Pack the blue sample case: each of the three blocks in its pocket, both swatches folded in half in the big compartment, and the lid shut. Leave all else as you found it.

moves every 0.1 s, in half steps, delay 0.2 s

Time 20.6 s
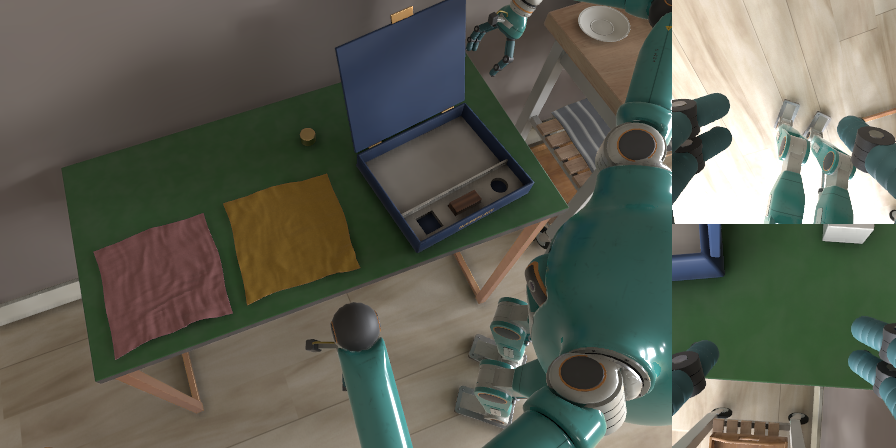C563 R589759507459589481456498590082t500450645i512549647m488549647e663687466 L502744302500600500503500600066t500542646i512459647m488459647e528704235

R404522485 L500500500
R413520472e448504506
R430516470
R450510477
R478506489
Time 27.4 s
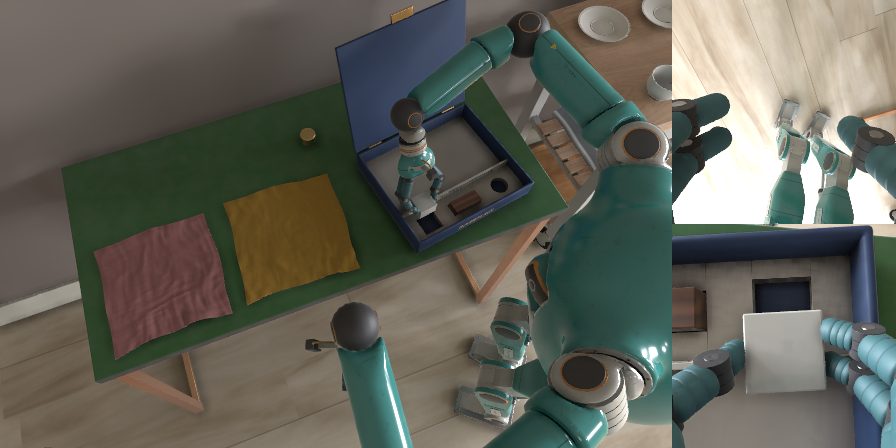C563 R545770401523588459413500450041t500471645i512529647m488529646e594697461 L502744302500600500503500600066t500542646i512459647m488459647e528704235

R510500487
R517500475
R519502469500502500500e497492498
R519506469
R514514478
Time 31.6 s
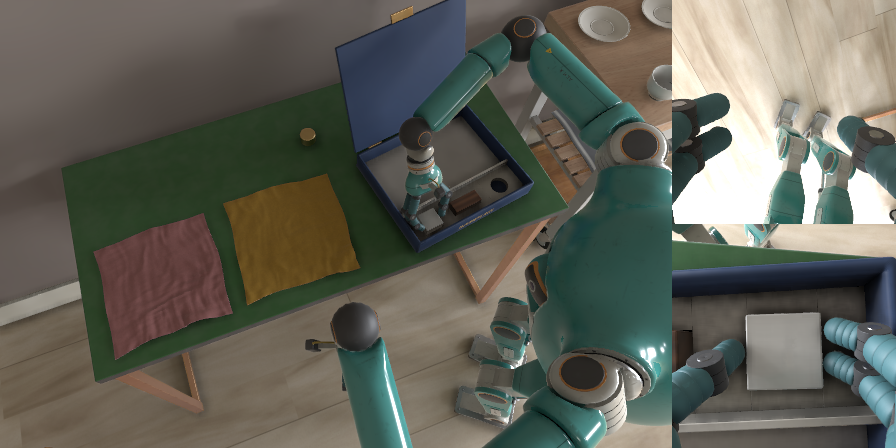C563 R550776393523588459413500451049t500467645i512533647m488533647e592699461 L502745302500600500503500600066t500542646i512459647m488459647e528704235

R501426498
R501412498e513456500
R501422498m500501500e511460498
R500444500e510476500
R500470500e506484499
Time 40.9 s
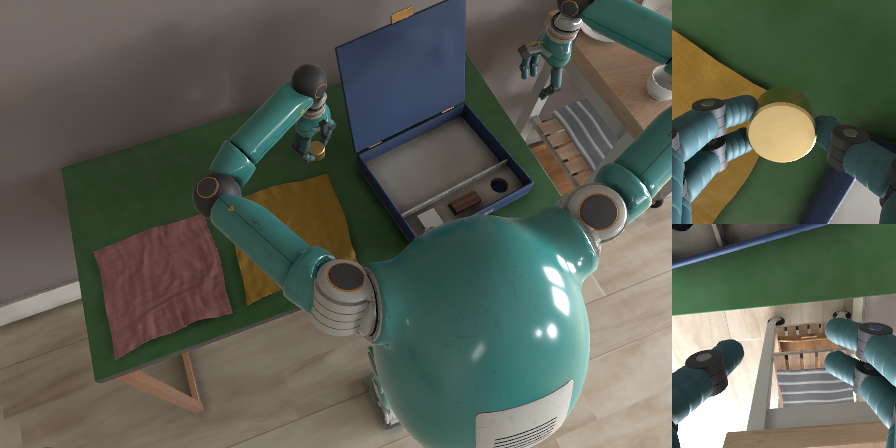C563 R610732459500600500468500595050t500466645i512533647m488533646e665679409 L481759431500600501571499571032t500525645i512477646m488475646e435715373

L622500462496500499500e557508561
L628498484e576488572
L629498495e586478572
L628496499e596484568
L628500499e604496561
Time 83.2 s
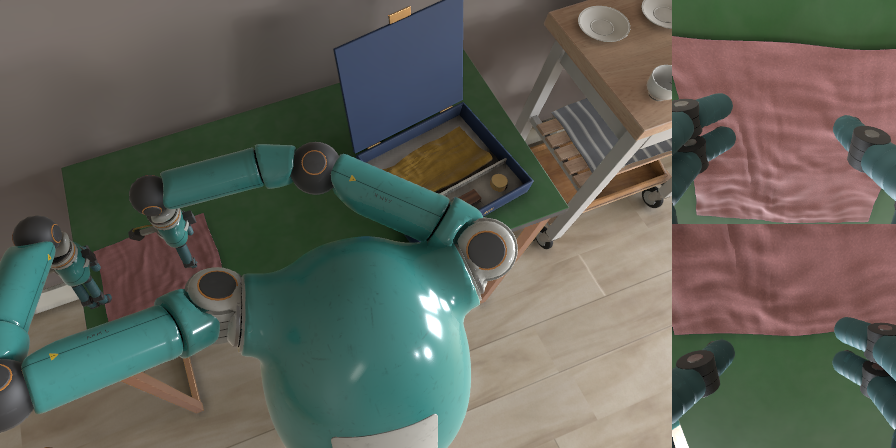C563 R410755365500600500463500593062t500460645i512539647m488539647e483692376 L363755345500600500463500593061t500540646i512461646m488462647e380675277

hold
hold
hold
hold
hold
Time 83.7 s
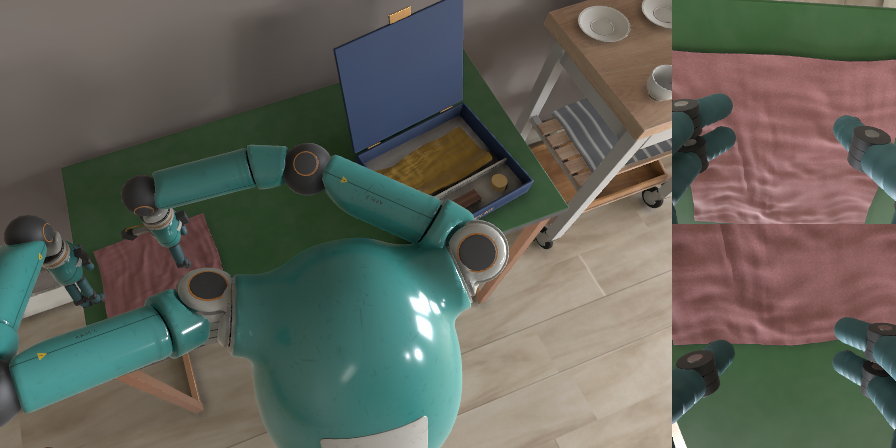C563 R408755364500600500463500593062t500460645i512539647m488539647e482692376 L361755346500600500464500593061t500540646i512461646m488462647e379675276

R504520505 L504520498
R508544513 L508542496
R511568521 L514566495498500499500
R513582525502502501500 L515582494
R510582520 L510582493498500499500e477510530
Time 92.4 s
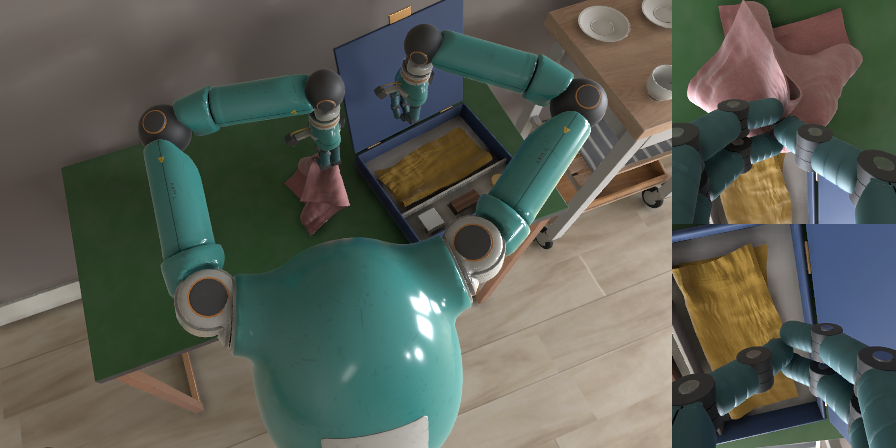C563 R537734441494599510460488591000t500497644i512506646m488505646e606683400 L492734415494599508460490591000t500503642i512491643m488493643e423686395

R606502563 L606502565507502500500
R599518562506500502500 L600518563507502500500
R587534561508500503500 L589534562507500500500
R562540547506500502500 L563540550506500502500m500517492
R539534532504500501500 L536534535506502502500
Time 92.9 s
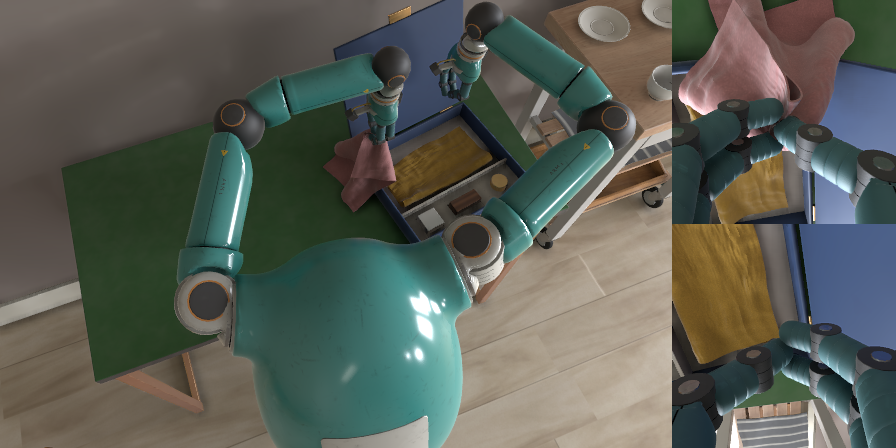C563 R564737459491599514461484591000t500497644i512505646m488505646e615687392 L519738432492599512460485591000t500503642i512491643m488493643e456688396

R518520516 L516520519
L504506505
hold
Rm500499500
R500504500 L500504500
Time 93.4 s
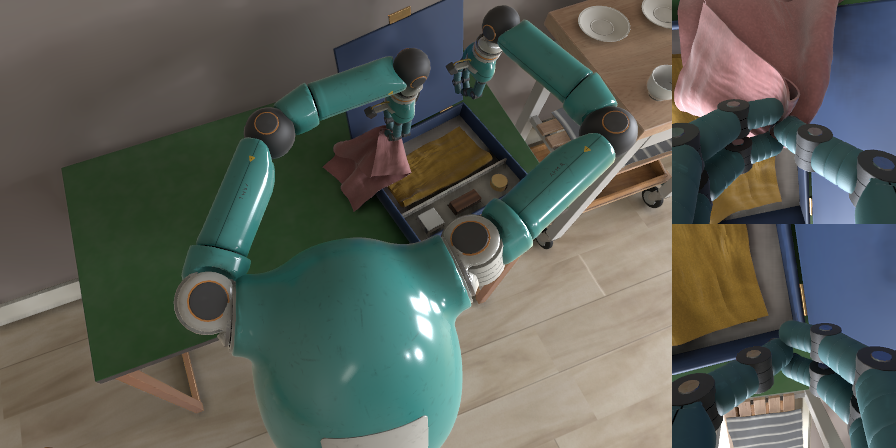C563 R570742463490598516461482590000t500497644i512505646m488505646e616689392 L524742437491598515461483591000t500503642i512491643m488493644e464690394

R501522498502500501500 L500520503501498498500
R504544495 L502540501503498500500
R509558484503500500500 L508556489
R515560474 L518560473502500501500
R523554463503500502500 L525554461503500502500
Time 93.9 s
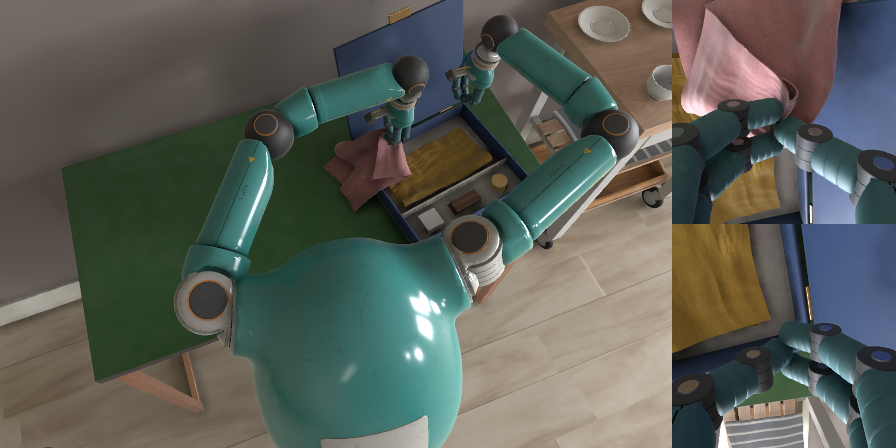C563 R570749462490598516461481590000t500497644i512505646m488505646e617690391 L525748437491598516461481590000t500503642i512491643m488493644e463693395

R528546456505500504500 L528546453503500502500
R530542450t500501500 L529542449503500502500
R529540449503500502500 L529540449503500502500
R529542452503500502500 L527540451503500502500
R529540452503500502500 L529540452
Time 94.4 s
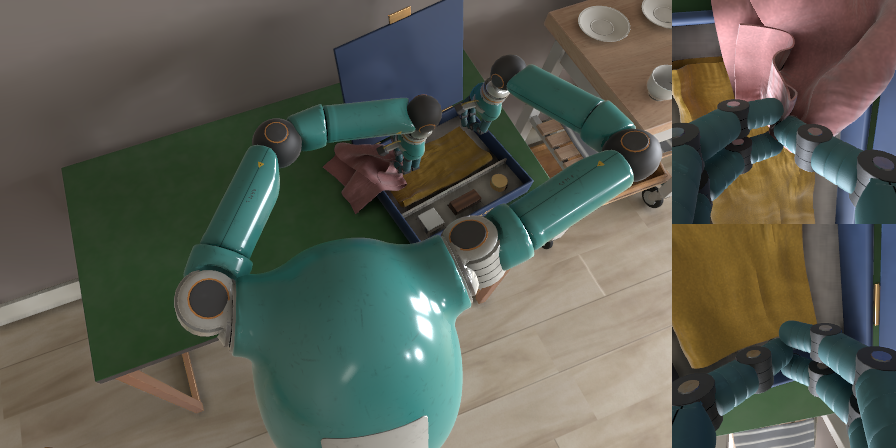C563 R577762451488597520461477589000t500497644i512505646m488505646e624690380 L532762426489598519461478589000t500503642i512491643m488493644e466699395

R526534459503500502500 L526536459502500501500
R520528467 L520528467502500501500
R512516481 L510514480
R504504495 L502504494
hold
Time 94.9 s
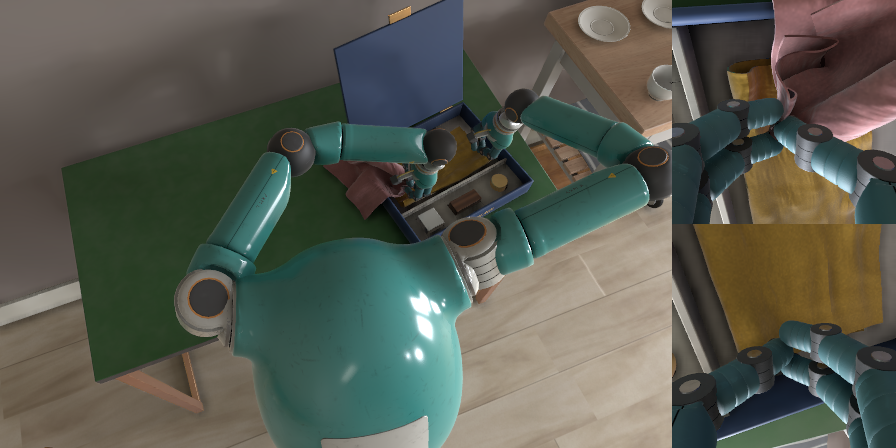C563 R584772440487597522462474589000t500497644i512505646m488505646e628687369 L538771415487597521461475589000t500503642i512491643m488493644e472704392

hold
hold
R501500496498500499500 L502498497t500479486
R503498492497500498500t500496500i500503500m500503500 L503496492497500498500t500487492i500510496m500510496
R506488492492500497500t500488501i500509501m500510501 L504488491494500495500t500504500i500499501m500498501
R506476492491500496500t500483501i500513501m500514501 L504478491491500496500t500516504i500491503m500489503
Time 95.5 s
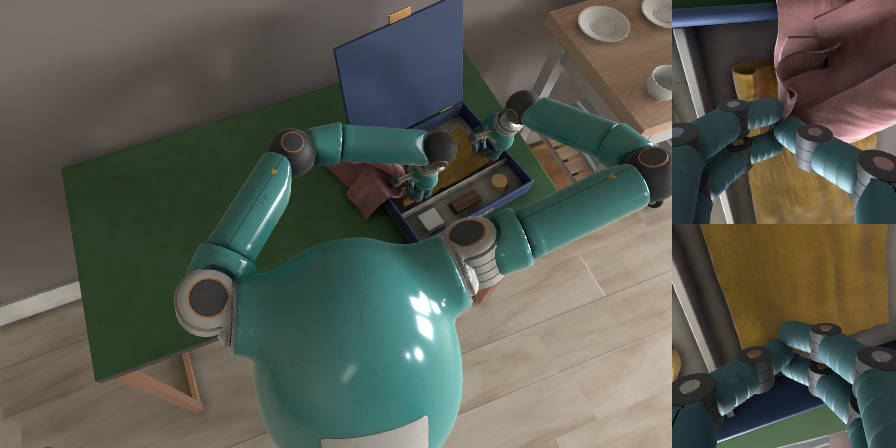C563 R584772440487597522462475589000t500497644i512505646m488505646e629686368 L539771414487597521461476589000t500503642i512491643m488493644e473704392

R500472497488500493500 L501474496488500493500t500518504i500489503m500487503
R496476505484500491500m500507500 L496476505486500492500i500490502
R492500511488500493500 L494498511488500493500t500506501i500495501m500496501
R493524512491500496500 L493522512491500496500t500501500i500499500m500499500
R497536508494500495500 L496536509494500495500
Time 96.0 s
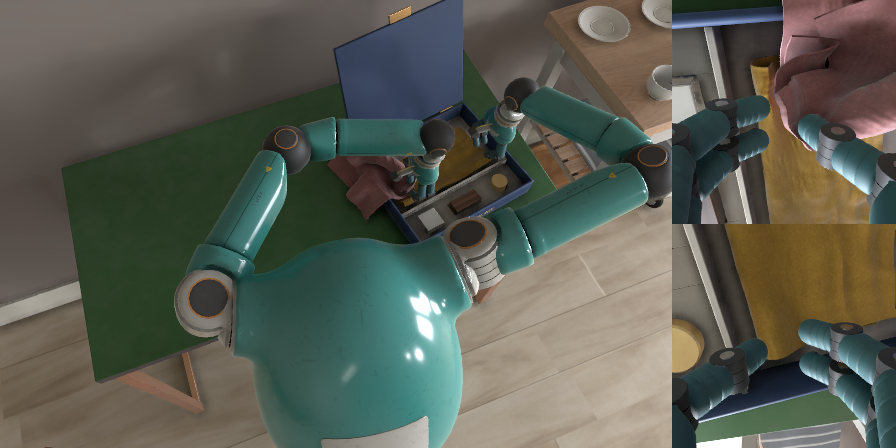C563 R585766438493599512461486591020t500480645i512518647m488518647e628687371 L539766413493599512460486591020t500519646i512482646m488482646e470703393

R499536502 L499538504
R500536500498500499500 L500536500498500499500
R500532500498500499500e494506515 L501532498497500500500
R500520500498500499500e494500511 L500520500498500499500
hold
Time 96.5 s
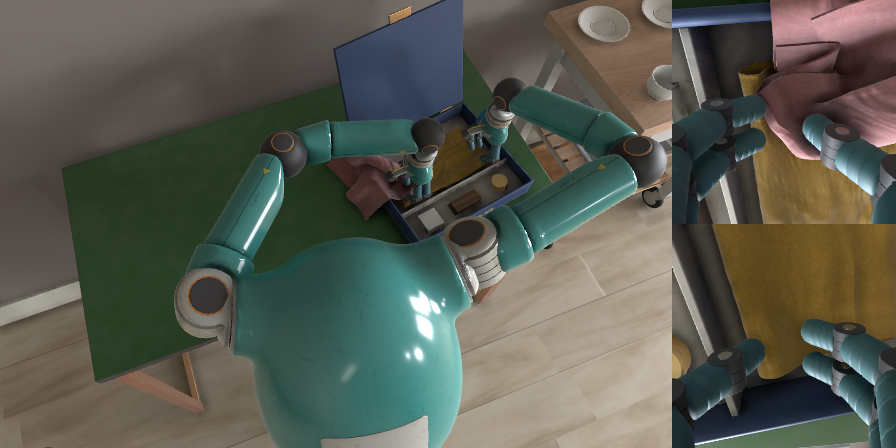C563 R584776440496600506460492591022t500480645i512519647m488519647e625691379 L538775414496600506460493591022t500521646i512481646m488481647e468710394

R500500500
hold
R500498500 L499496502t500504500i500496500m500496500
R500488500 L499478502t500509500i500491500m500491500
R500474500 L500454500t500508500
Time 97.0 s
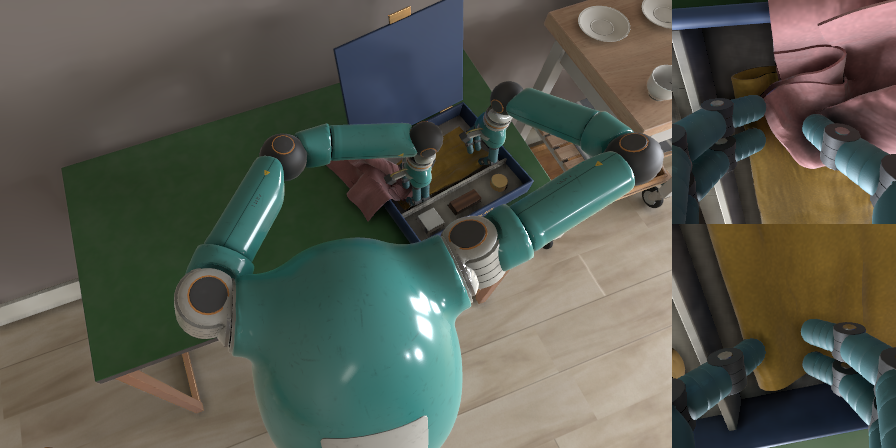C563 R584777440496600506460493592022t500480645i512519647m488519647e625691379 L538777414497600506460493591022t500521646i512481646m488481647e468710394

R500458500 L500426500
R500446500 L498404499
R498434499 L484396495
R499428494 L462402491
R496426485 L429428484497496500500
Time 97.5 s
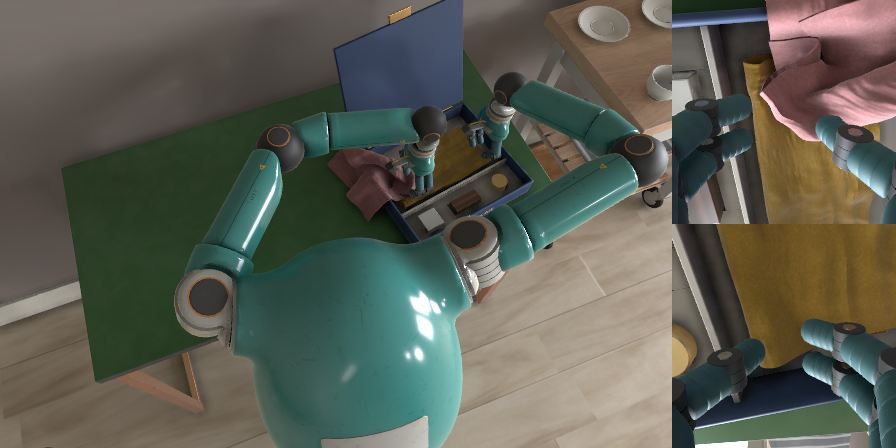C563 R584767440496600506460493592022t500480645i512519647m488519647e626688376 L538758414497600506460493591039t500529646i512472646m488472647e465698395

R495430471497498500500 L404456478496492499500
R491446453496494499500 L391474475494492498500
R489460439495490496500 L385482473496492499500
R488472430495488496500 L386486471496492499500
R486480429495490496500 L389488471496494499500
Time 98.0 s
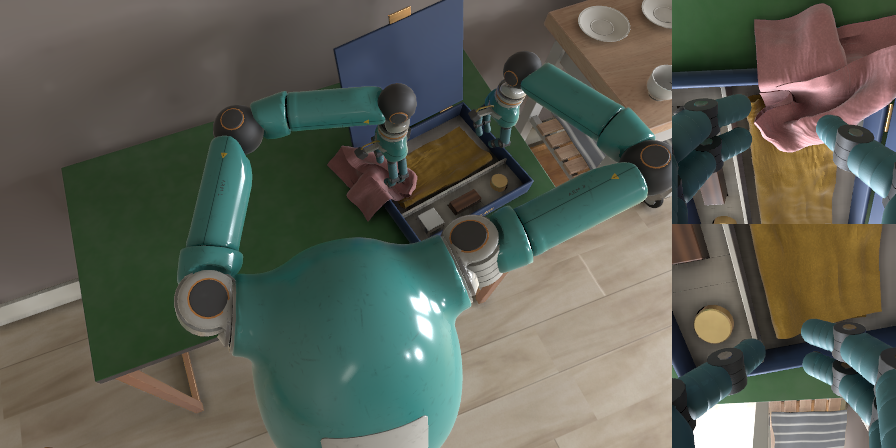C563 R582749432497600505457494590022t500480645i512519647m488519647e628684367 L515743409498600504455496589040t500529646i512472646m488472647e439692398

R487486435494492498500 L392488473496494499500
R488490446494492498500 L400488477496492499500
R493494460497494498500 L422490481496494499500
R496496472498496499500 L447494487
R498498486 L475498493
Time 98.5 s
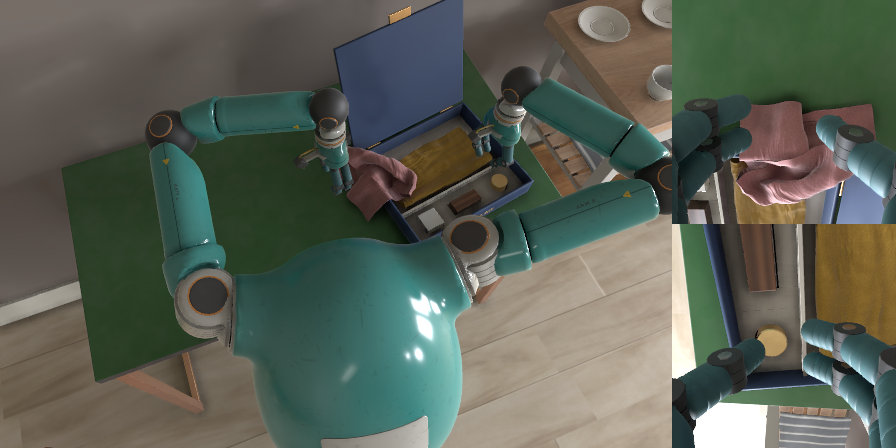C563 R579744415500600501449499586022t500480645i512519647m488519647e630682358 L486739401500600501449499586040t500529646i512472646m488472647e411692392

L493500500
R500500500 L499500502
hold
R497500500t500496501i500505500m500504500 Lt500504500i500496500m500496500
R478500499t500491501i500509500m500509500 L501504508t500505500i500495500m500495500
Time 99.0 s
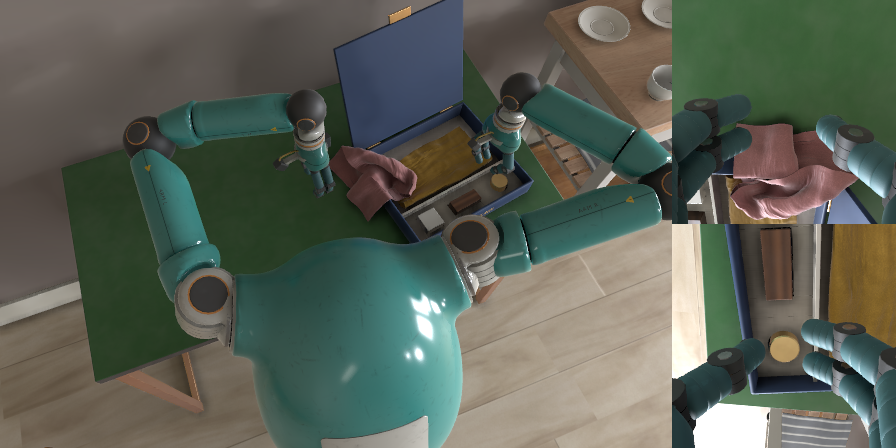C563 R579744412500600500448500586022t500480645i512519647m488519647e630681357 L481739400500600500449500586040t500529646i512472646m488472647e408692391

R454500498t500492500 L501508518
R426500499 L500512530
R403500499 L500516540500498500500
R388502495 L500522550
R385506493e445508612 L499524557
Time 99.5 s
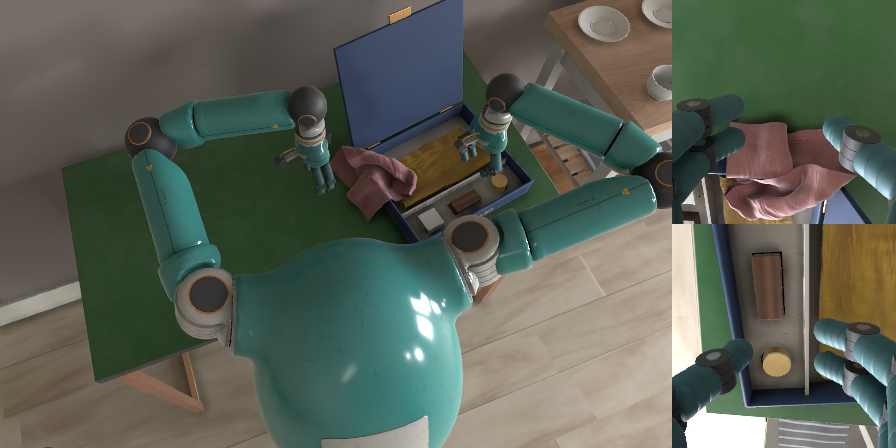C563 R567744411500600500448500586039t500471645i512527647m488528647e627684371 L481741405500600500449500586049t500534646i512467646m488468647e409694392

R386512491e432504609 L500524560
R387516490 L500526563
R390526487 L500526560
R391532485 L499524557
R395538483 L501520551
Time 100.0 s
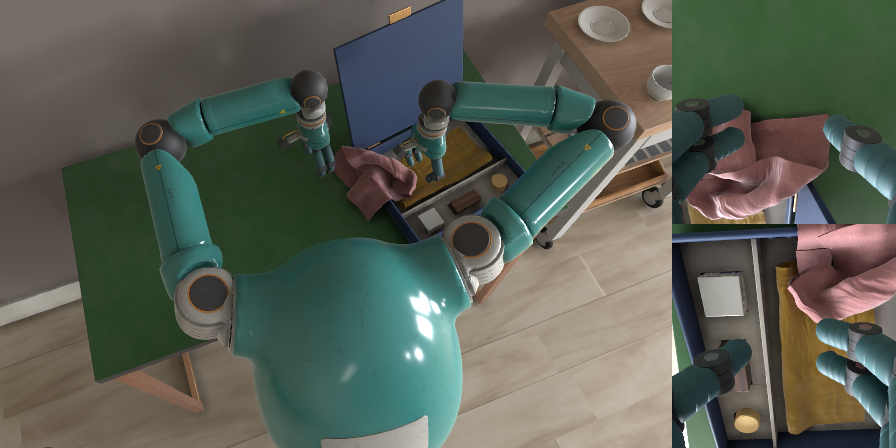C563 R536747408500600500448500586040t500471645i512528647m488528647e607687401 L481748421499600499448500586049t500534646i512467646m488467647e413699394

R405540483 L501518541
R428534486 L501512528
R451524488 L500508520
R476512495 L500504510
R494504498
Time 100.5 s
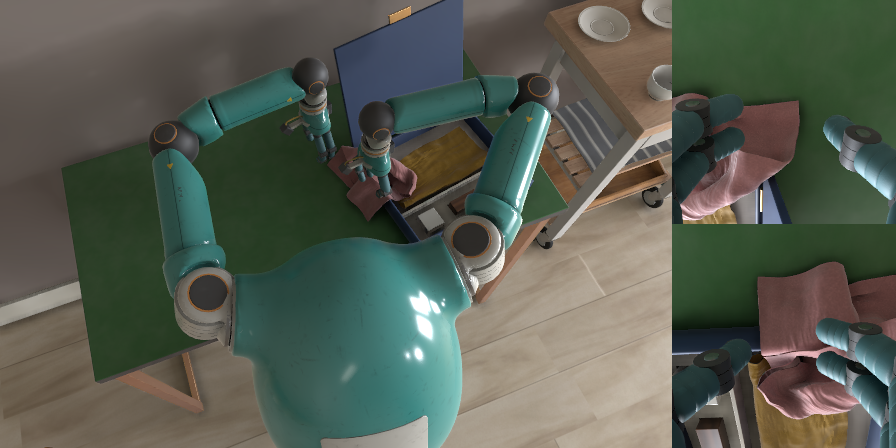C563 R511756404500600499449501586040t500471645i512528647m488528647e584694417 L480752432499600500448500586049t500534646i512467646m488467647e417701396

hold
hold
hold
R500506500506500499500t500504500i500495500m500495500 L501506498500498490500t500496500i500504500m500504500
R499514502512500497500t500505500i500494500m500494500e486496505 L502516494503496480500t500488500i500512500m500512500
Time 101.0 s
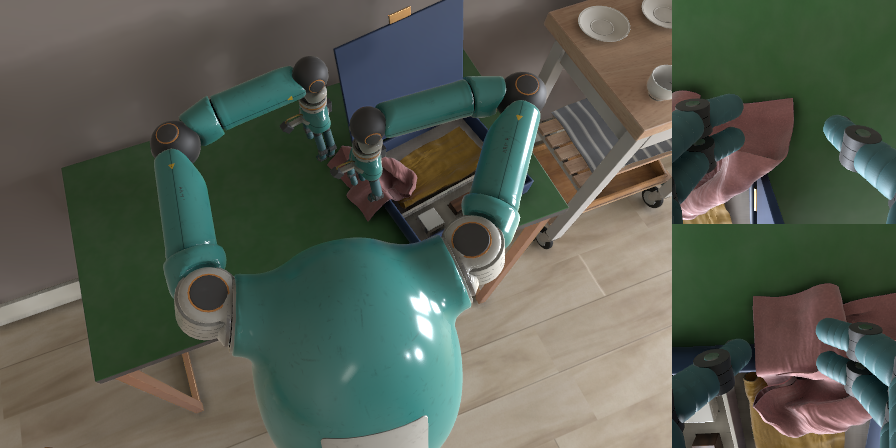C563 R509757403500600500449500586040t500471645i512528647m488528647e583694417 L481753433499600500448500586049t500534646i512467646m488467647e417701396

R496522499518500496500i500494500e477496507 L501526488504496468500t500492498i500506499m500506499
R494526498524502495500t500501500i500499499m500499499 L502532487505496461500t500498500i500502500m500502500
R496530499526502495500t500505499i500495499m500495499 L504538485507496455500t500498500i500501500m500502500
R497530500525502497500t500502500i500499500m500498500 L505540486507496455500t500486497i500510498m500511498
R502530501517502498500t500504499i500496499m500497499 L507534490505496461500t500498500i500503500m500503500
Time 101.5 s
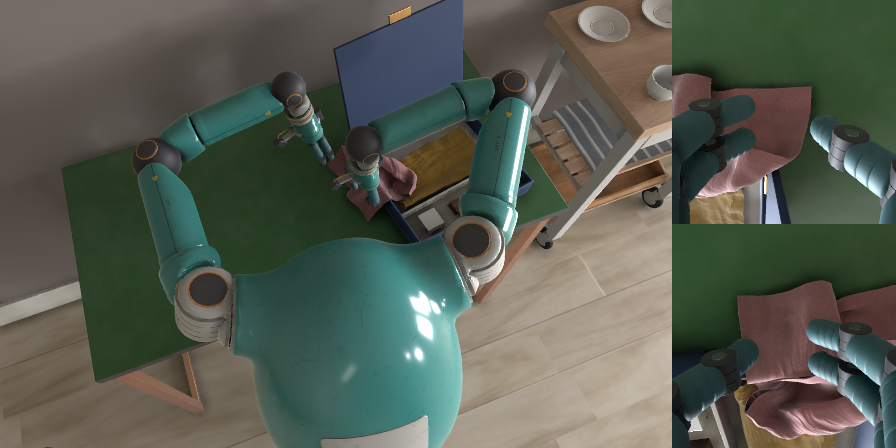C563 R509764404503598518449487585029t500476645i512522646m488522646e576694420 L482760430529595505447512584034t500526645i512474646m488474646e401713389

R503532502511500498500t500499500i500501500m500501500 L510530497503498470500t500495499i500505499m500504499
R508534503506500499500t500500501 L518534506502498484500t500504502i500499501m500498501
R511534506t500499501m500501501 L527538511m500499501
R511528506 L528534513
R506522505 L525528514500500500500
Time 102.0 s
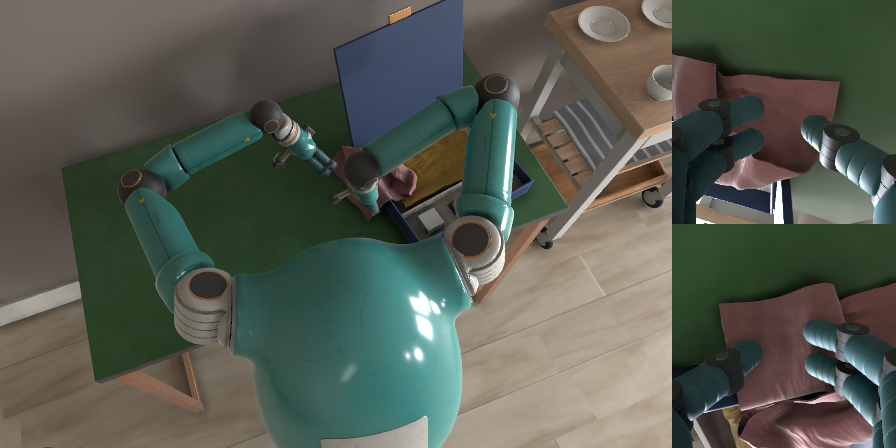C563 R509771405504596527449479584026t500478645i512520646m488521646e573699421 L486769430550586508449521583023t500520645i512480646m488480646e394724383

R505516504 L520522513
R503514502 L519520512
R505514504 L517520510
R506514502 L516520509
R506514502 L512518507
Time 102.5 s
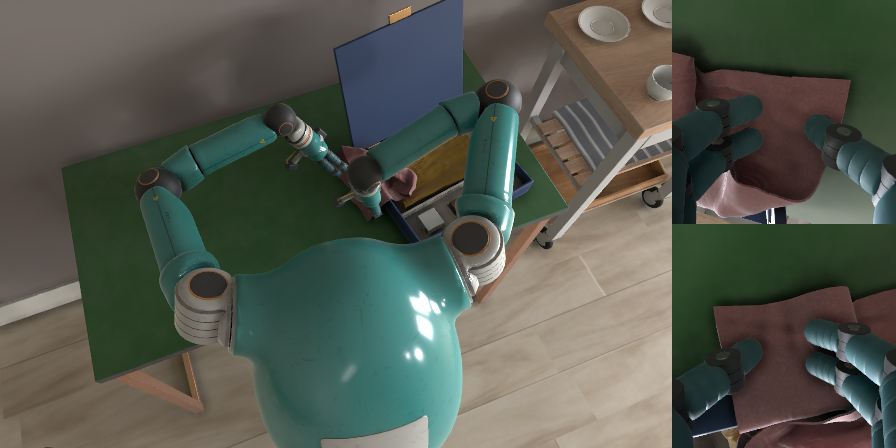C563 R511777406504596527450479584026t500478646i512521646m488521647e575703421 L492776434550586508449521583025t500522646i512479646m488479647e402729387

R503512502 L509516504
R502508501 L505510504
hold
L500500500
hold
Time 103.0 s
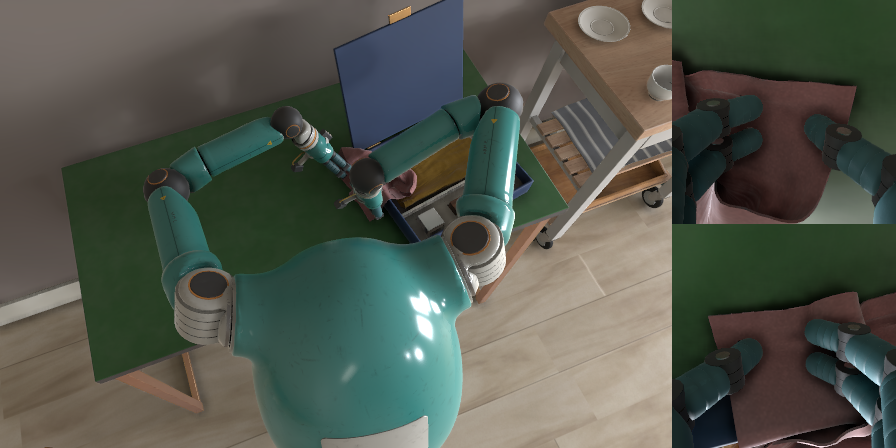C563 R512780406504596527450479584026t500478646i512521646m488521647e576705421 L495780435550586508449521583025t500522646i512479646m488479647e404730387

hold
R500504500 L500504500
R500508500 L500508500
R500510500 L500510500
R500510500 L500510500
hold
R500500500 L500500500
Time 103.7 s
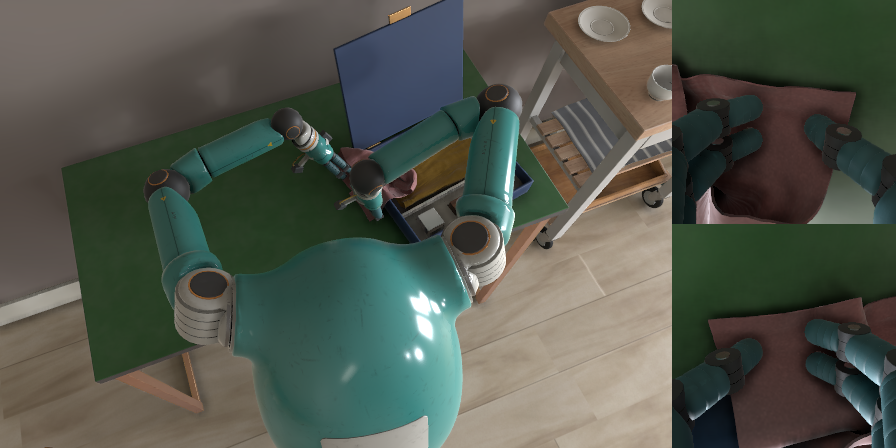C563 R512781406504596527450479584026t500478646i512521646m488521647e576706421 L495781435550586508449521583025t500522646i512479646m488479647e404731387

Lt500501500
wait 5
R500502500 L500502500t500501500
R500504500 L500504500
hold
hold
L500504500
Rt500498501
hold
hold
R491504498 L481504498t500502501
R482504494 L464504495
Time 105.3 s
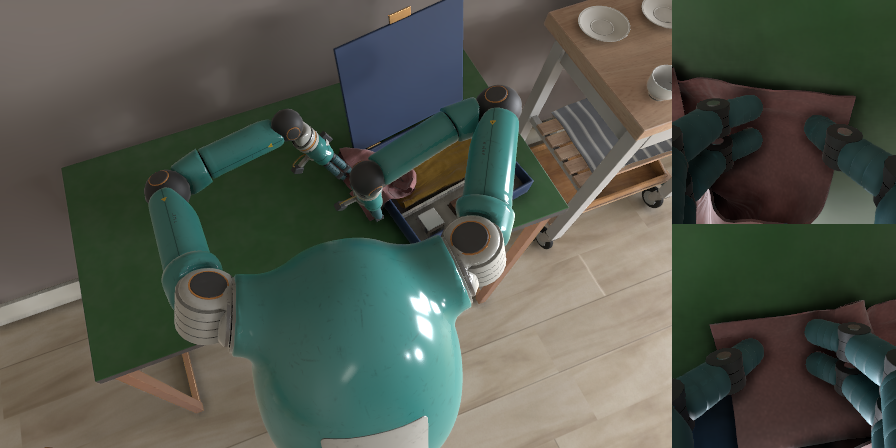C563 R512782406504596527450479584025t500479645i512521646m488521647e576707421 L495782435550586509449521583025t500522645i512479646m488479647e404731387

R474504491 L452504494
R470504490t500497501 L448504493t500503501
R470504490 L446504495
R473504489 L448504493
R473504489 L448504493t500504501
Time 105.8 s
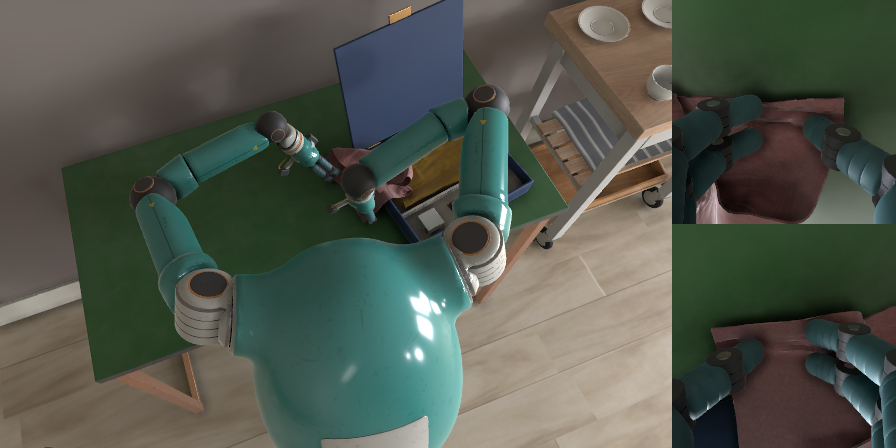C563 R507782404505596527449479584025t500479645i512521646m488521647e570708422 L485782434550586509449521584025t500521645i512479646m488479647e397731383

R471504488 L449504494
R471502488t500496501 L448504496
R471502488 L446504495t500504501
R472504491 L448504493t500505501
R473504489 L448504493
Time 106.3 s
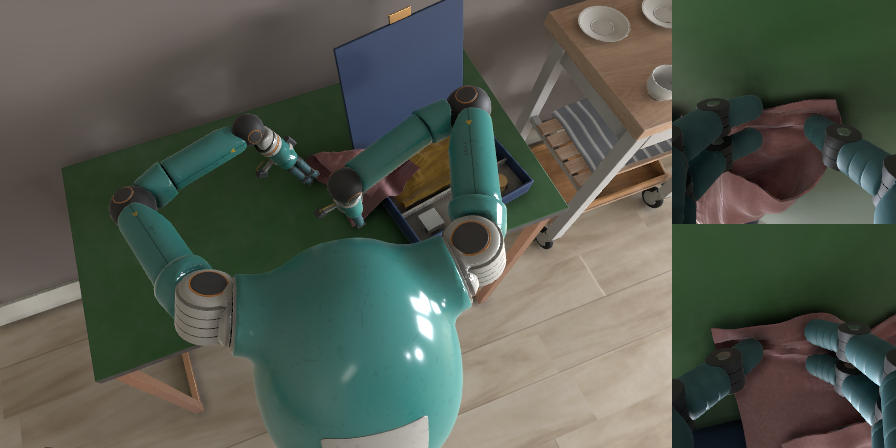C563 R500782401505596527449479584026t500478645i512521646m488521647e561710423 L471782432550586509449521584025t500521645i512479646m488479647e388730377

R473504489 L449504494
R471504488 L448506496
R473504489 L449506494
R478500493e473496499 L454502495
R486484495t500498501 L471482498t500504502
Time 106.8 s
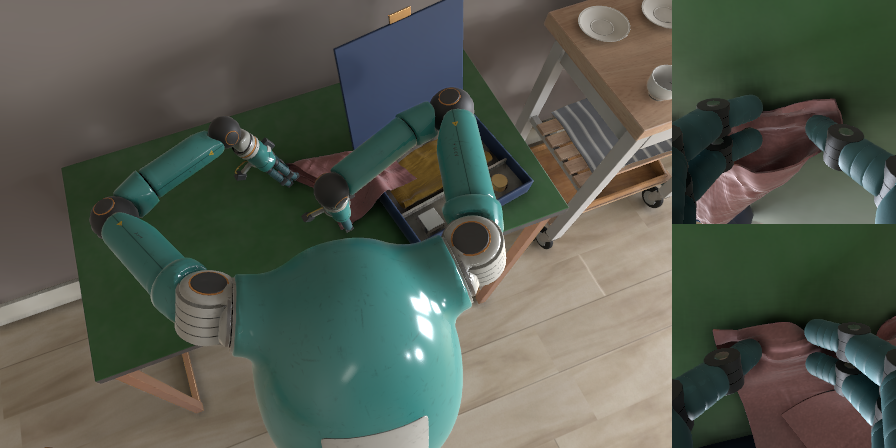C563 R493782398505596527449479584027t500477645i512521646m488521647e552711423 L457782430550586509449521584026t500522645i512479646m488479647e379729368

R495466496500502500500 L489462502499502502500
R501464498498514503500t500501500 L499462504504516505500t500499500
R503476500495528506500t500502499 L502478504507532510500t500497499
R503484500495538506500t500502499 L502488507509540514500t500497499
R503488500495540506500 L501488508510542517500t500498499
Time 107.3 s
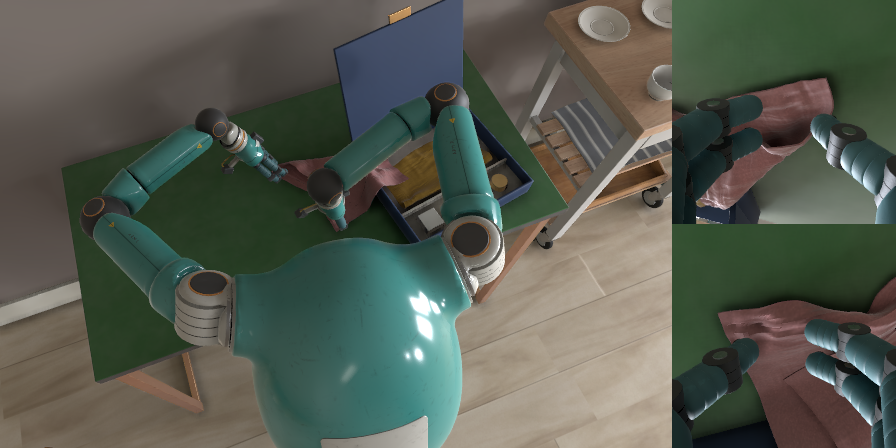C563 R491775397505597525456480588028t500476646i512521646m488521647e550708423 L453775430548587506456518588029t500525647i512479646m488479647e378725368

R501490498494540508500 L500488507510542517500
R501490498492542507500 L502490507509542514500
R503488500492542507500 L502490507509542514500
R503488500494540508500 L502488507510542517500
R504490498494540508500e516496499 L502488507510542517500
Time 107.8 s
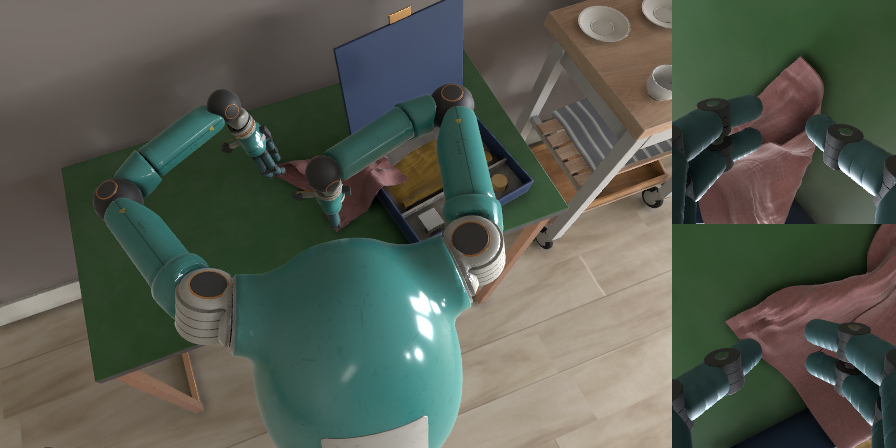C563 R492772397507598517494484598027t500477645i512521646m488521647e553708423 L454772432535594497492506599026t500522645i512479646m488479647e384721376

R504490498494542508500 L501490506511542516500
R504488498494542508500 L501490506509542514500
R504488498492540507500 L502490507508542516500
R503488500492540507500 L502488507510542517500
R503490500495540506500 L502488507511542516500
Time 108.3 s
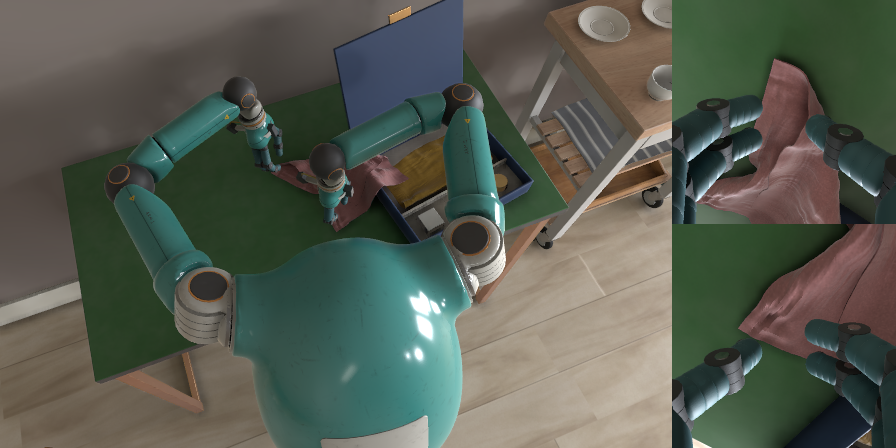C563 R493768396505600507537492593027t500477645i512521646m488521647e558708423 L454769434517598494536499593026t500522645i512479646m488479647e392716383

R503490500495540506500 L501490506509540514500
R504490498495536506500 L501492506508536513500
R504492498496528505500 L502492504506530512500
R501496498498518503500 L502496501504520508500
R500498500499508502500 L502498501502510504500
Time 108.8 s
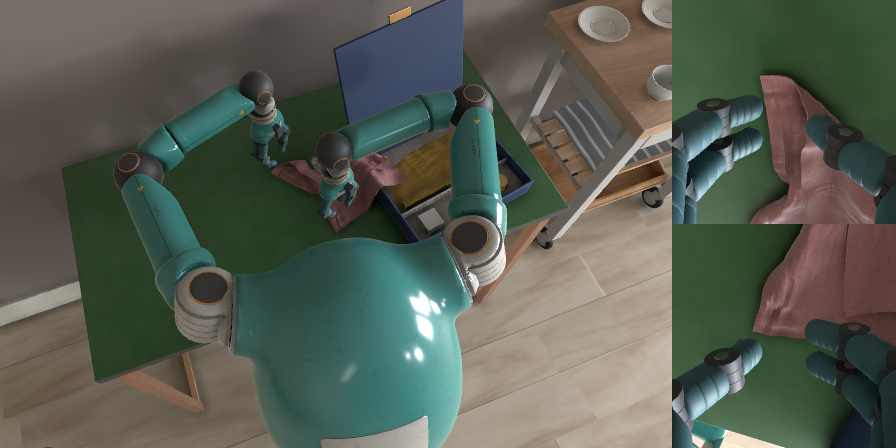C563 R494766396501600501565498576027t500477645i512521646m488521647e562709423 L453766436503600498564500577026t500522645i512479646m488479647e396712386

hold
hold
R500500500500500500500
R500502500500502500500t500496500i500505500m500504500 L501502498t500505500i500495500m500495500
R504512505500508500500t500492500i500508500m500508500 L512510497t500508500i500492500m500492500
R510524510499514502500t500493500 L526522495500502500500
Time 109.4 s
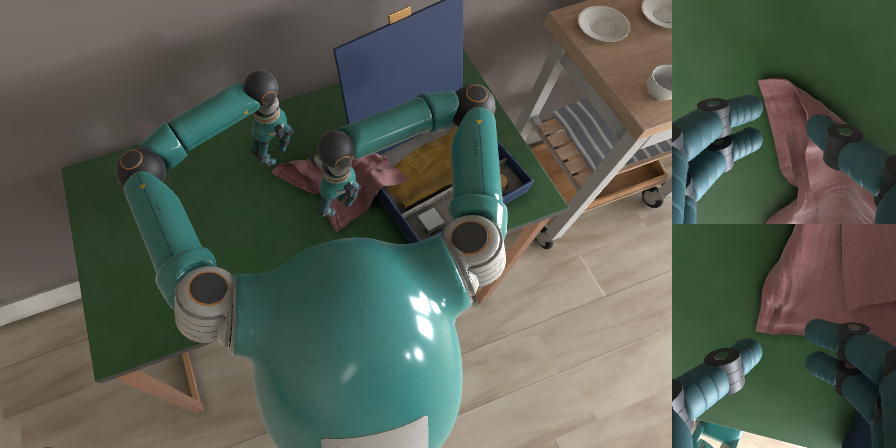C563 R494765396500600500570500572028t500477645i512522646m488522647e563709423 L454766436500600499569500572028t500523645i512478646m488478647e398711387

R515536516499520502500 L540534493
R517544518500524500500 L548542493500502500500
R512548511500516500500 L532546497e521518509
R505548506500506500500 L514546498
R500540503 L504538498
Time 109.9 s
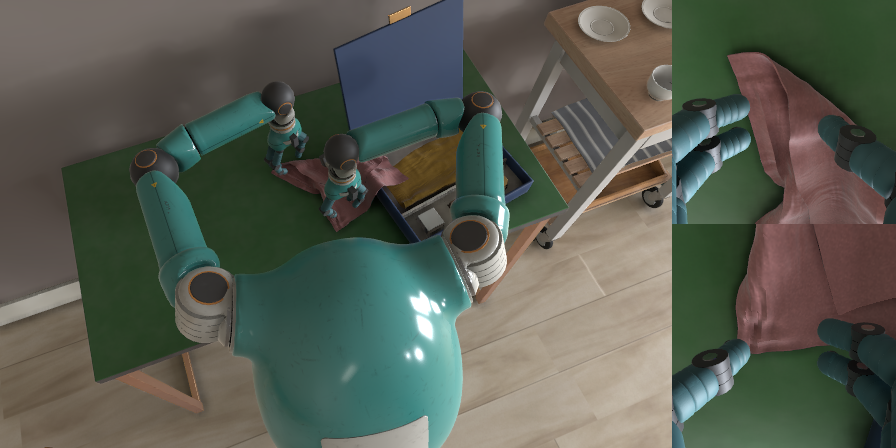C563 R497775399500600500580500559042t500470645i512529646m488529647e568715422 L463775434500600499571501571042t500530645i512471646m488471647e403716390

R500528500 L500528500
R500520500500500500500 L500520500
R500518500 L500516500
L500510500
hold
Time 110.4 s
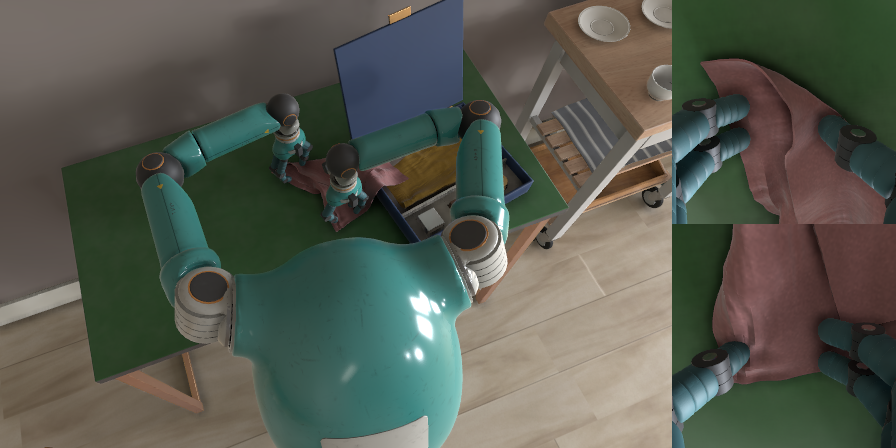C563 R497783400500600500581500559042t500470645i512529646m488529647e569719421 L463782434500600499570501571042t500530645i512471646m488471647e404719390

Rm500499500
hold
Li500500501
hold
Rt500499501 L500506500500500500500
hold
Rm500498501
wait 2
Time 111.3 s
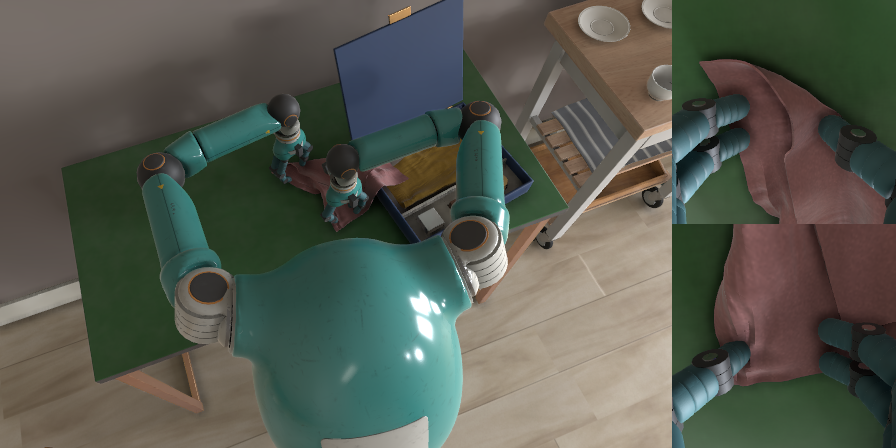C563 R497783400500600500581500559042t500470646i512529646m488529647e569720421 L464782434499600499570501571042t500530645i512471646m488471646e404720390

L500508500
L500508500499500502500
Lt500499501i500500501
Rm500498500
Lm500501501
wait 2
R500506500499500502500 Lm500501500
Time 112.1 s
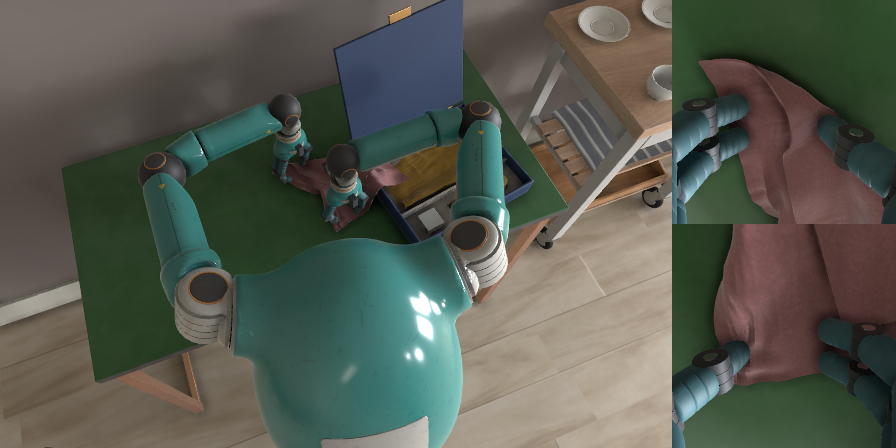C563 R497783400500600500581500559042t500470646i512529646m488529647e569719421 L464782434498600499570502571042t500530646i512471647m488471647e405719390

Lt500501500
Li500501500
Rm500498500
Lt500501500
Rt500499500
Lt500490500i500510500m500510500
Lt500478497i500518497m500518497
Lt500475494i500521494m500521494
Lt500475491i500521493m500521493
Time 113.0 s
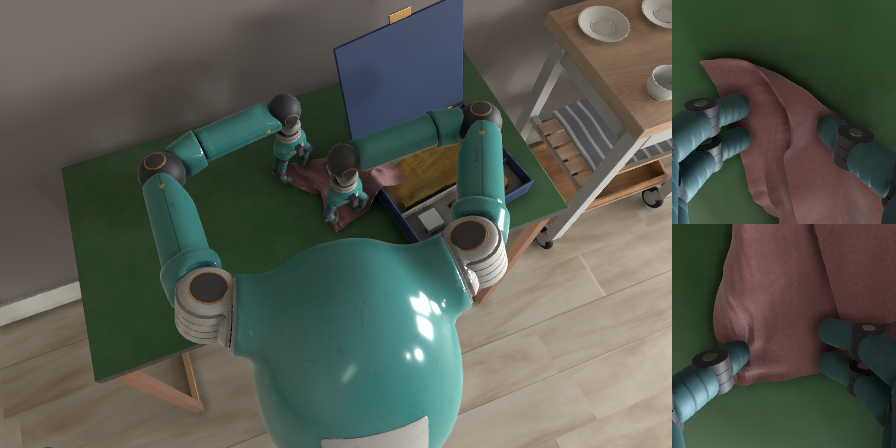C563 R497783400499600500581501559042t500470646i512529646m488529647e569720421 L463782434498600499570502571037t500527646i512472647m488472647e405719390

Lt500479491i500520491m500520491
Li500518491m500518491
Lm500518491
Li500517491m500517491
hold
